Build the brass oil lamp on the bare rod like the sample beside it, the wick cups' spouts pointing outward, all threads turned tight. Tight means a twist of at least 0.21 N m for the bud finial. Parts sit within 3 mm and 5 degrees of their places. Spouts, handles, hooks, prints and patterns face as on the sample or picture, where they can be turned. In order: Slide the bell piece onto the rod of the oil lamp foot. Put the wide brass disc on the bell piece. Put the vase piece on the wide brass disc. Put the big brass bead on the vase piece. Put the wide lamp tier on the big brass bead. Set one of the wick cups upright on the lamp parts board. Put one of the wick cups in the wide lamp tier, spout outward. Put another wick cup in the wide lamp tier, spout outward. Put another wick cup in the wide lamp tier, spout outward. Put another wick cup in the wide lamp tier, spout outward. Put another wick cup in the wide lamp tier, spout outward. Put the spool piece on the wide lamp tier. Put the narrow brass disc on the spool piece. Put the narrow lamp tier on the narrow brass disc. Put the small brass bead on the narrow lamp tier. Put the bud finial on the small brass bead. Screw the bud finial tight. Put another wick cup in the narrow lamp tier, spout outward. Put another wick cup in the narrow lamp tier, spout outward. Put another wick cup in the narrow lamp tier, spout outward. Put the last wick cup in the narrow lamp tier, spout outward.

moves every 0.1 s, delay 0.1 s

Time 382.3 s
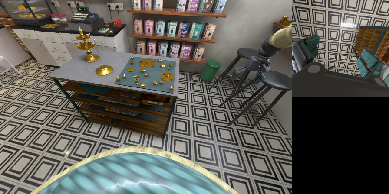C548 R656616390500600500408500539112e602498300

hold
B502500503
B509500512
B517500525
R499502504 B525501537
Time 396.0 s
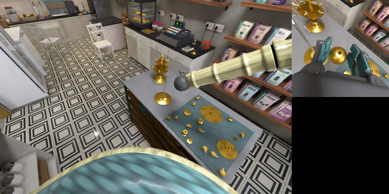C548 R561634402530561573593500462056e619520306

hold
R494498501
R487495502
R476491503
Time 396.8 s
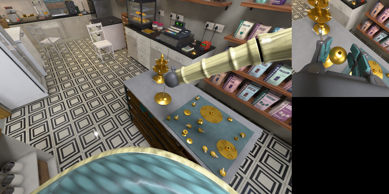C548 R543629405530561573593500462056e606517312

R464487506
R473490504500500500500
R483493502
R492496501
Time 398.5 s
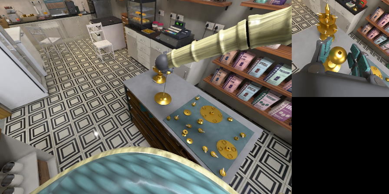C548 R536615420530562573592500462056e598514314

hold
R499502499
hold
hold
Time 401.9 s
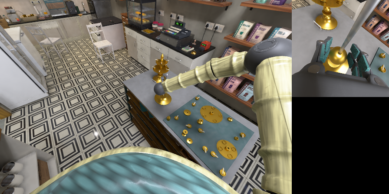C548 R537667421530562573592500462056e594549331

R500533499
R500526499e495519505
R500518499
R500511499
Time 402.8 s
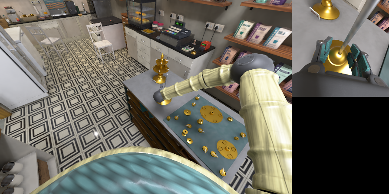C548 R537681421530562573592500462056e592560333

hold
R500499499
hold
R499498496
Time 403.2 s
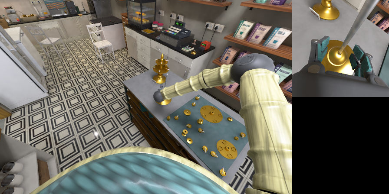C548 R537681421530561573592500462071e592559333

R496494490
R494488482
R492485474
R498487474
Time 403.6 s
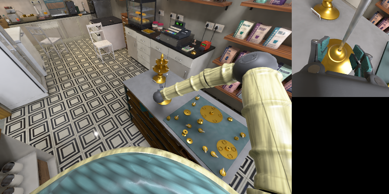C548 R535676413530561573593500462071e594555332

R508493480e508489495
R521499482
R532501479
R540502475499500500503
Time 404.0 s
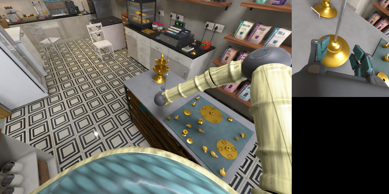C548 R541675406530561573593500462071e602551328

R545501472e534491481
R546502471e535491479
R545502471e536494477
R545503472e535495476
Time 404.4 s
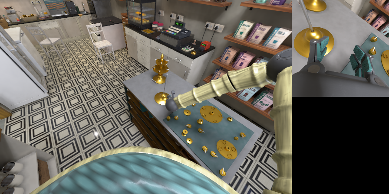C548 R560676394530562573593500462074e617548319

R546503471e535496474
R542506473e532500476
R535509477e526504480
R525513485
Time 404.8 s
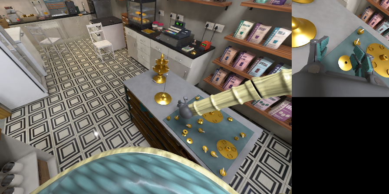C548 R580678381530562573593500462074e631547309

R512514493
R503511498
R500505500
hold
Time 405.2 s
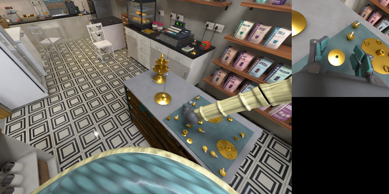C548 R583683379530562573593500462074e634551307

hold
hold
R499504500
R498508500
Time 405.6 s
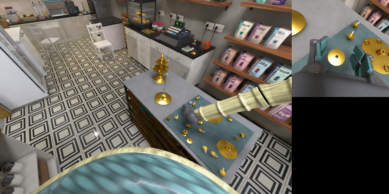C548 R583683379530562573593500462074e634551308

R499510500
R499510500
R500509500
R500507500
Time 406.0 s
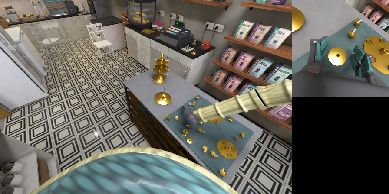C548 R583687379530562573593500462074e633555309

R500504500
hold
hold
R499500500501500500460
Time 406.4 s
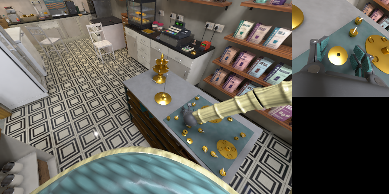C548 R583689379530562573593500462074e633556309

R499500500501500500460
R500500500500500500460
R500499500500500500460
R500499500500500499490
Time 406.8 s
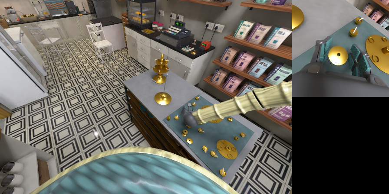C548 R583689379530562573592500462058e633557309

R500499500500500499490
R500495500500500500490e497494501
R499486500
R499473500
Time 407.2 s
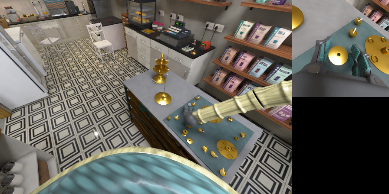C548 R583686379530561573593500462058e633554309

R499459499
R497450500e500458486
R494446504e495453487
R490446509
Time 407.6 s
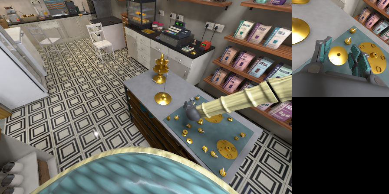C548 R582667380530561573593500462058e633537303

R484448514
R479452519
R474457523e475467503
R470461527e470472508
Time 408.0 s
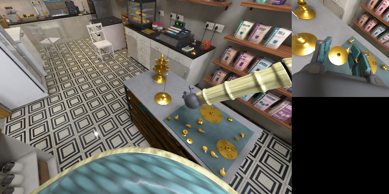C548 R574646387530562573592500462058e625522302

R467465530e469477510
R466467531e469480510
R466468530e469483510
R466467530e469484509
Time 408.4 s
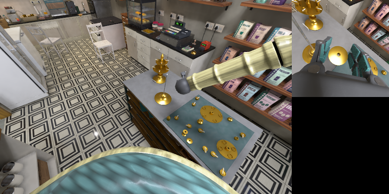C548 R558630402530562573592500462058e612512306

R466468530e469486509
R466468531
R466469531
R469475528
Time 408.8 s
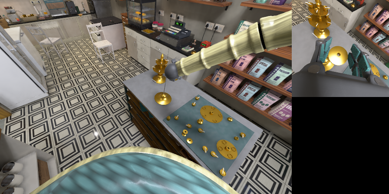C548 R545619414530562572592499462058e599507310

R474483523
R482493516
R491504507
R498508502
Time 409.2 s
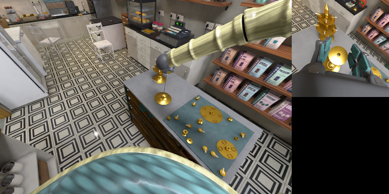C548 R537615421530562573592499462058e592508314

R500505500
hold
hold
hold
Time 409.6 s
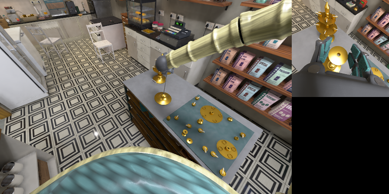C548 R537617421530562573592500462058e592509315

hold
R501501499
R501502499
R500504499
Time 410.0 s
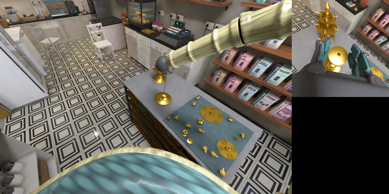C548 R537618421530562573592500462058e592509315

R499505500
R499505500
R500503500
R500501499
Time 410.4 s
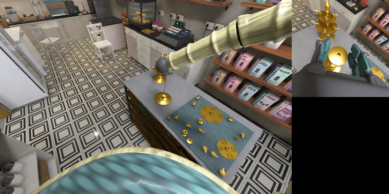C548 R537620421530562573592500462058e592511315

hold
hold
hold
R500505500
R500512500
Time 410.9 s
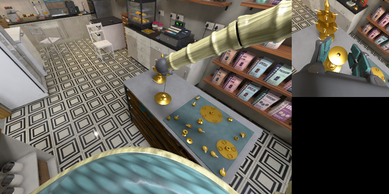C548 R537620421530562573592500462058e592511316

R499517500
R499520500e495510508
R500526499
R500533499
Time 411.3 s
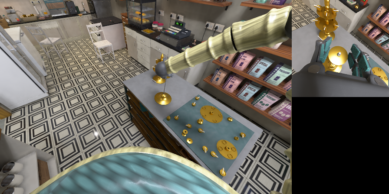C548 R537628421530561573592500462058e590517320

R500537500
R501538500
R500538499
R500538499e495527513
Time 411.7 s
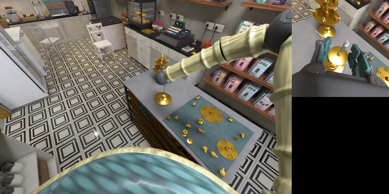C548 R537647421530562573592500462058e590528325

R500539500e493527513
R500538500
R500536499
R500534500
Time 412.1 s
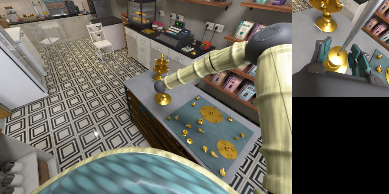C548 R537661421530562573592500462058e588541330

R500527499
R500519499
R500513500
R500509500
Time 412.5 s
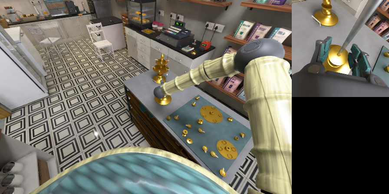C548 R537673421530562573592500462058e588549333

R500504499e497501501
hold
hold
R500499500
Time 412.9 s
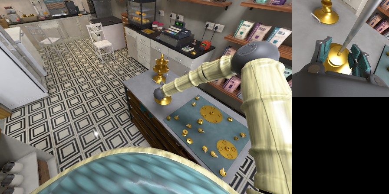C548 R537674421530562573593500462058e587549333

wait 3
R501500500
hold
hold
R501500500500500500515
hold
hold
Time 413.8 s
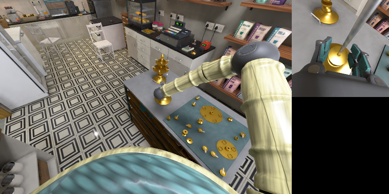C548 R537674421530562573593500462071e587549333

hold
R498498497
R495494491
R497490482
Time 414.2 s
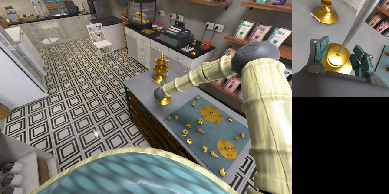C548 R537674420530562573593500462073e587548333

R502488473
R511489466
R523492463e522483487
R532496464500501500485e527485485
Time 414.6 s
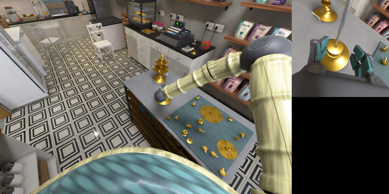C548 R539669408530561573593500462073e594541328

R537499465e530490484
R539500466e533491482
R540501467e533493481
R540502467e535493479
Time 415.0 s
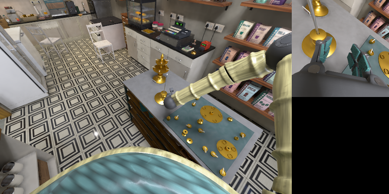C548 R557669391530561573592500462058e608537321

R540501468e534495478
R540501468e534495476
R540502467e533496475
R540502467e532496474
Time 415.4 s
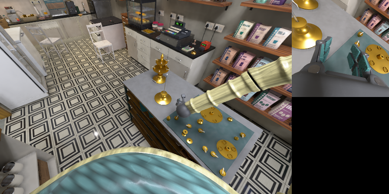C548 R573669379530561573592500462058e623535310

R539500468
R539501468
R539504468e532500469
R536507471e527501473
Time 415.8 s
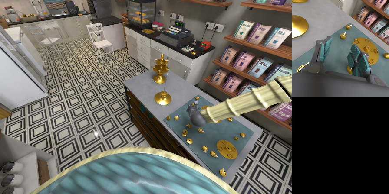C548 R590670365530561573592500462058e638534297

R529509476
R519511484
R509513493
R503511498
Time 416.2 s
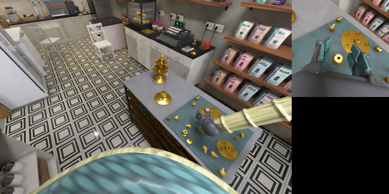C548 R601674356530561573592500462058e645538291

hold
hold
hold
hold
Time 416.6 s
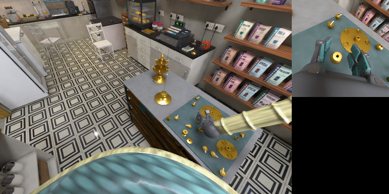C548 R601676356530561573592500461058e646539291

R500505501
R500511501
R500516500e498514508
R500518500
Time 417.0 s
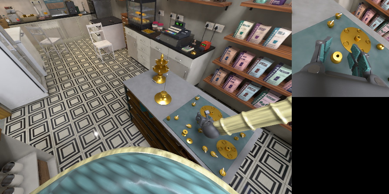C548 R601680356530562573592500461058e645543293

R500516500
R499513500
R499510499
R499508500
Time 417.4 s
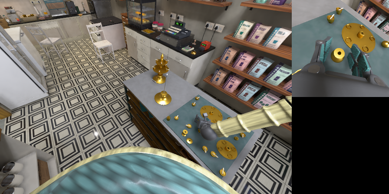C548 R601686356530561573592500461058e645549295

R500505500
hold
hold
R499499500500500500460
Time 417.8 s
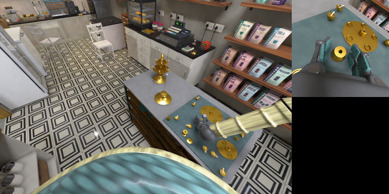C548 R601688356530561573592500461058e646550295

R499500500500500500460
R500500500500500500460
R500500500500500500460
R500499500500500500490
